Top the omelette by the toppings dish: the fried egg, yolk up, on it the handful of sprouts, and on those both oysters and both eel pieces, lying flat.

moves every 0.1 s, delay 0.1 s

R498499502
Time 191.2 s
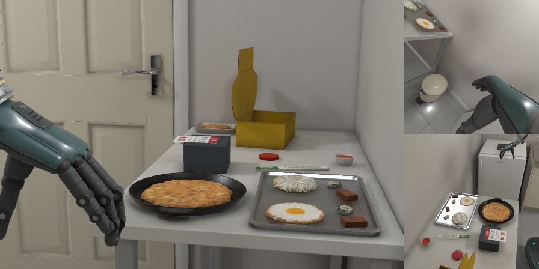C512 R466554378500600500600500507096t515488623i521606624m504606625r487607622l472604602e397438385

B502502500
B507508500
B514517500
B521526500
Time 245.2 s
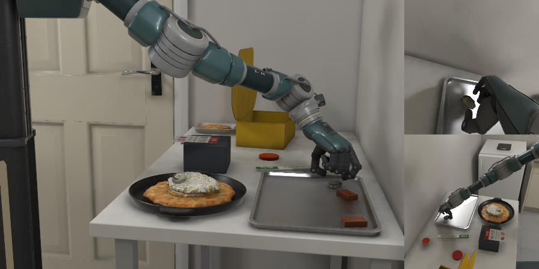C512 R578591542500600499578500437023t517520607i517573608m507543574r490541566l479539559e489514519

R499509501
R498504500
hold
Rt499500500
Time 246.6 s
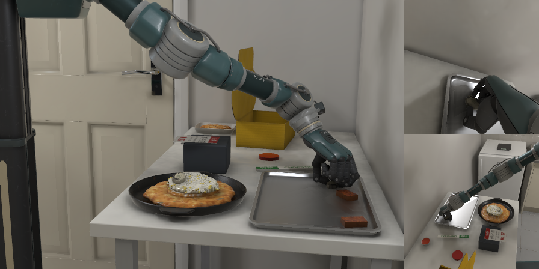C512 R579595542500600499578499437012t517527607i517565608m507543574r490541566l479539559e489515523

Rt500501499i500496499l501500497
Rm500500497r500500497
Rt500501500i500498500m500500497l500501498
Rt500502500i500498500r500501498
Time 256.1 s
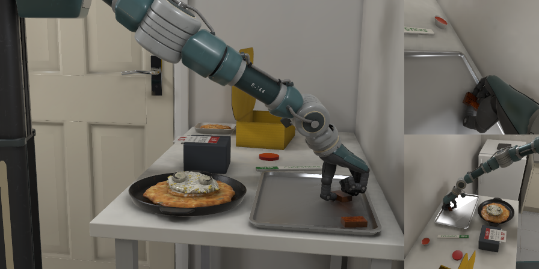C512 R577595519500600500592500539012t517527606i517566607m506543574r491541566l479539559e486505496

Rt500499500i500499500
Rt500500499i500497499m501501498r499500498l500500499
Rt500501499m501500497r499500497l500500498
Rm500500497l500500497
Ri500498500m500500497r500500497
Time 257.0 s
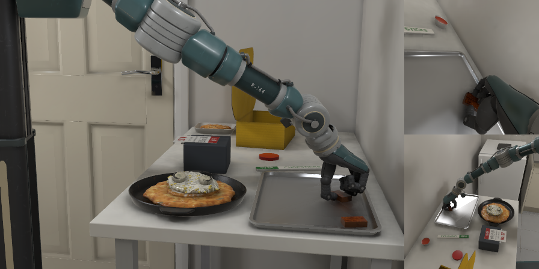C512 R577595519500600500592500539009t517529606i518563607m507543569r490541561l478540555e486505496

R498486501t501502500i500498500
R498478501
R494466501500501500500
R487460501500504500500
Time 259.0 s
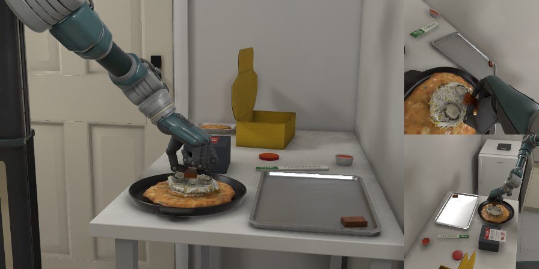C512 R497582517500600500598500481007t518531606i518562608m507543572r490541565l479539558e442491457

R498512501
hold
hold
hold
hold
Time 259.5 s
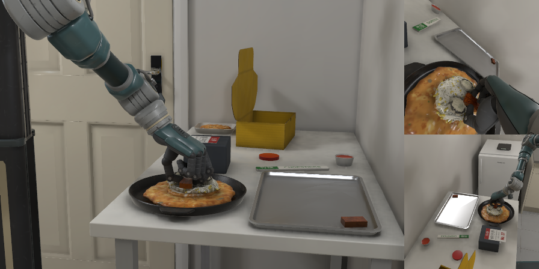C512 R496586517500600500598500481007t518531606i518562608m507543572r490541565l479539558e441493458

hold
R501500500
hold
hold
hold
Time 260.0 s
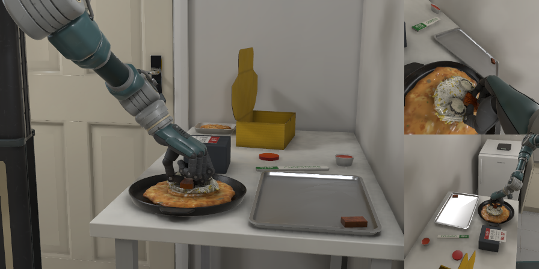C512 R496586516500600500598500481007t518531606i518562608m507543572r490541565l479539558e442493458

Rt500499500m500501501
Rt500497501i500502500r500500501l500500501
Rt499495501i499506500m500500502
Rt499495500i499507499
hold
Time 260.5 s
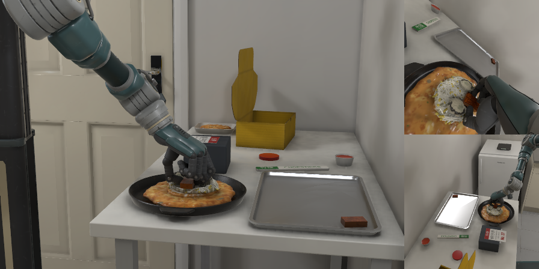C512 R496586516500600500598500481013t517527607i517566608m507543574r490541566l479539559e442493458

Ri500502500
R499497501
R499493501
R501488500t500498500i500502500
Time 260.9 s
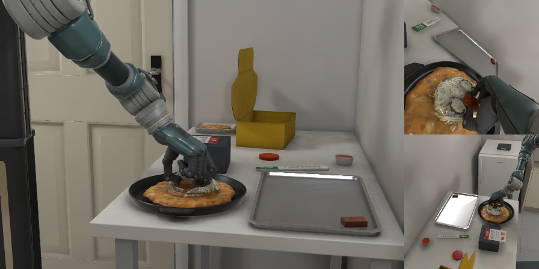C512 R496586517500600500598500481017t517524606i517569608m507543574r490541566l479539559e442493458

R505483498
R514483493501503499500
R529489486501509498500
R540496481502515498500
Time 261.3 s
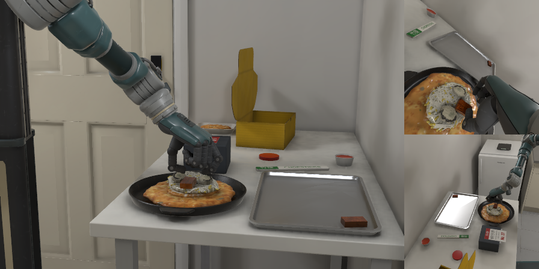C512 R500580514501600501598499479020t517522606i517571608m507543574r490541566l479539559e442490456

R546501478503520498500e514507506
R547503478504523497500e517511509
R548503478503525496500e517515511
R547504478503525496500e517518514
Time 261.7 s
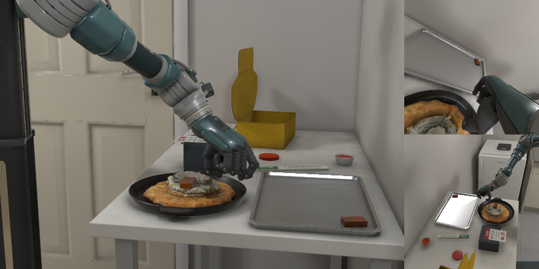C512 R520580505505600505587498451020t517522606i517571608m507543574r490541566l479539559e447492459

R546504477503524496500e519518516
R547503477503524496500e521517518
R547503478503524496500e524518521
R547503478503525496500
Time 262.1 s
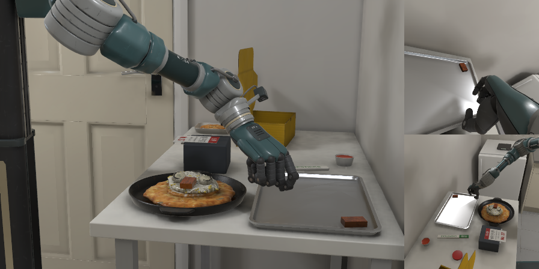C512 R540582495512599507565498424020t517522606i517571608m507543574r490541566l479539559e455500465

R546503478503525496500
R545503479503521497500
R541502481502515497500
R534501484501510498500
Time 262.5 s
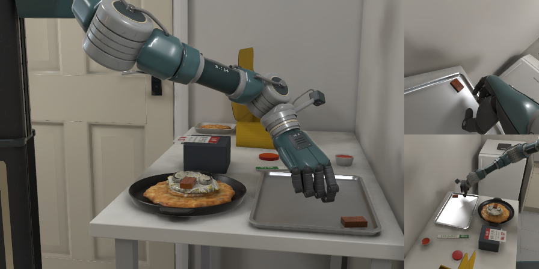C512 R559584486518598507537500407020t517522606i517571608m507543574r490541566l479539559e466507476

R525501488
R515500493
R506499497
hold
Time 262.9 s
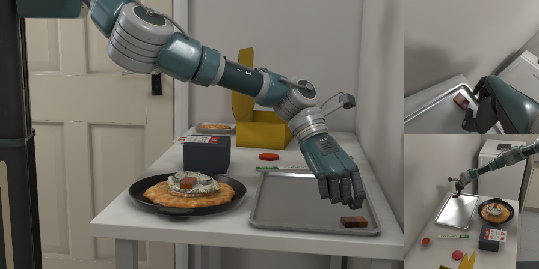C512 R569585481519598507531501405020t517522606i517571608m507543574r490541566l479539559e474509484

hold
hold
R503504503
R507509504
R510515506
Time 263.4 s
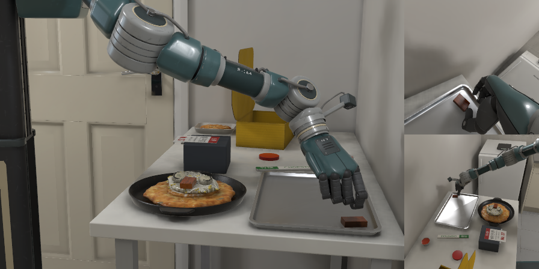C512 R570585481520598507531500405020t517522606i517571608m507543574r490541566l479539559e475509486

R509518505
R505517504
R501512502
R498506502
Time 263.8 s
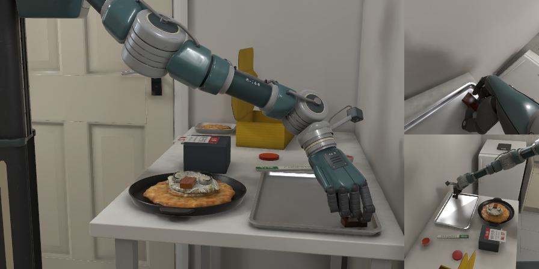C512 R574592483520598507531500405020t517522606i517571608m507543574r490541566l479539559e480512494

R497503503
R497501504
R498501505
hold
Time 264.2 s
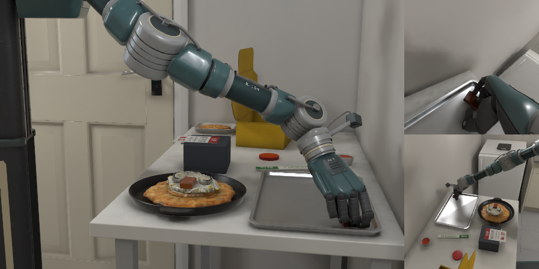C512 R573595484520598507531500405020t517522606i517571608m507543574r490541566l479539559e480512495

hold
hold
Rt500505500i500495500
hold
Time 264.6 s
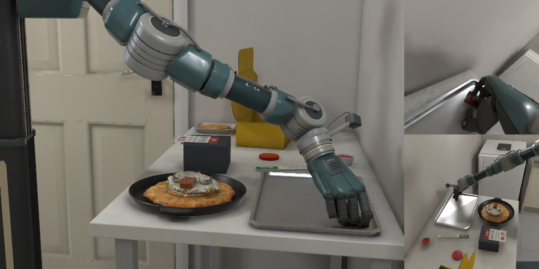C512 R573595484520598507531500405020t517522606i517571608m507543574r490541566l479539559e480513496

Ri500495500
Ri500496500
Rt500501500
Rt500502500i500498500
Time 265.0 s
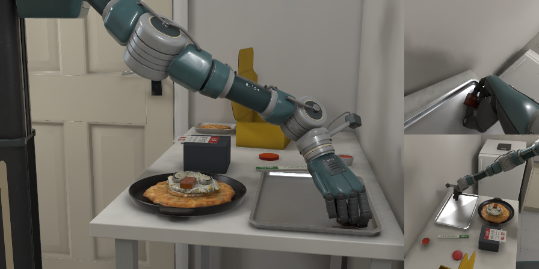C512 R573595484520598507531500405012t517527606i517566608m507543574r490541566l479539559e480513496

Rt500499500
Rt500501499i500497499m500500498r500500499l500500499
Ri501496499m500500497r500500497l500500498
Rm500500497l501500497
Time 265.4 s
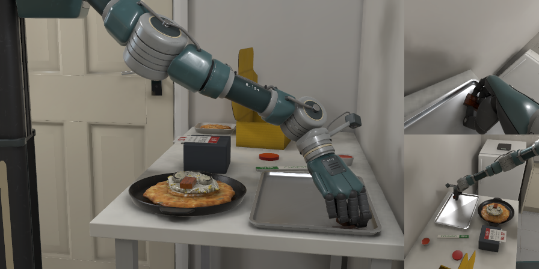C512 R573595484520598507531500405011t517528606i518564608m507543573r490541565l478539559e480513496

Rt501502500m500500497r500500497
Ri500498499m500500497r500501498l501501498
Rr500501498
Rm500501499l500501499
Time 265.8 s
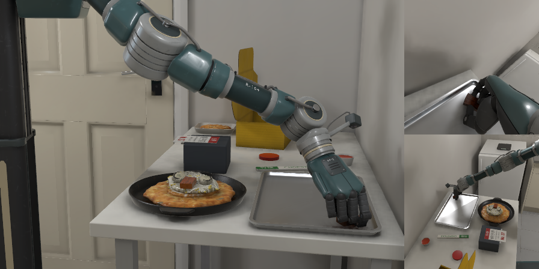C512 R573595484520598507531500405008t518529606i518562607m507543569r490541562l479540556e480513496

Ri500499500r500499500
R498498501m500500501r500499501l500500501
Rm500500502r500500502
Rr500500502l500499502
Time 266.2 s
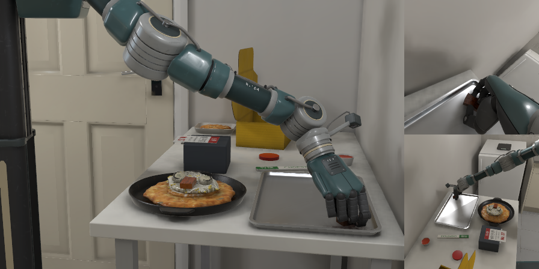C512 R573595484520598507531500405008t518530606i518562608m507544569r490540562l479540556e480513496

R498499501m500500502
Rr500500501
Rm500500502r500500501l500500501
R499496501i500499500e503496499
R499493501
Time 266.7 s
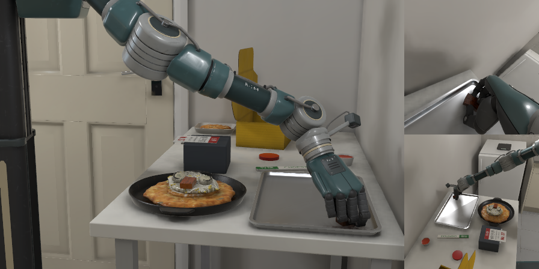C512 R573595484520598507531500405008t518530606i518562608m507543572r490541564l478539558e479513495

R499486501
R497480501r500500501
R495469502499498500500
R491462506500495500500
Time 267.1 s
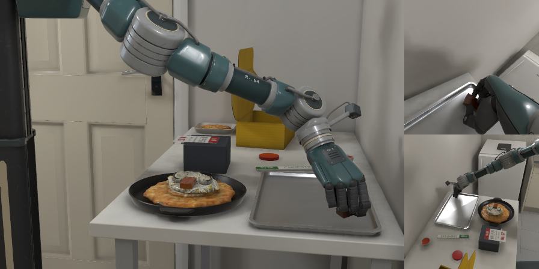C512 R573589484520598507532500405008t518530606i518562608m507544573r490541565l478539558e479510491

R475467516500488500500
R458479527500481500500l501500501e467486459
R446491534500477500500e463486461
R443497536501475501500e465486467
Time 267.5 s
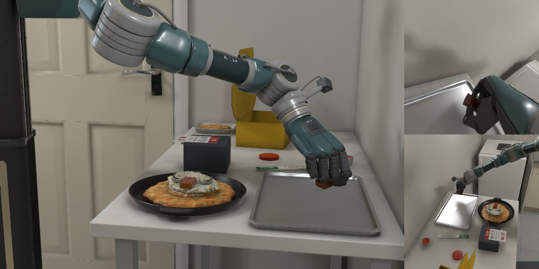C512 R561577492519598509549499413008t518530606i518562608m507544573r490541565l479539559e469505477

R443501537501475501500e468486473
R444501537501475501500e471485477
R443502538501475500500e474485480
R443501537500474500500
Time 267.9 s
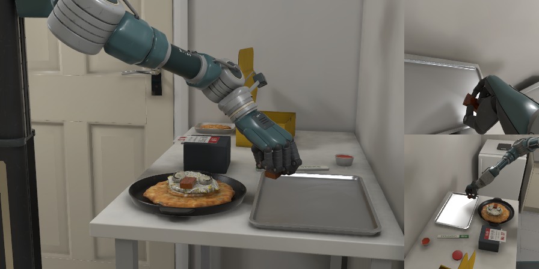C512 R538577507514598515576499435008t518530606i518562608m507544573r490541565l479539559e456499465

R443500537500474501500
R445500537500475501500
R445501536501478501500
R447502534501481500500
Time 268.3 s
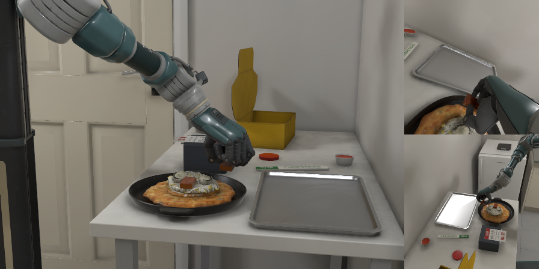C512 R515577522507598519594499467008t518530606i518562608m507544573r490541565l479539559e447495460

R457510528501488500500
R469519521500494500500
R483522512
R494519504e501508504
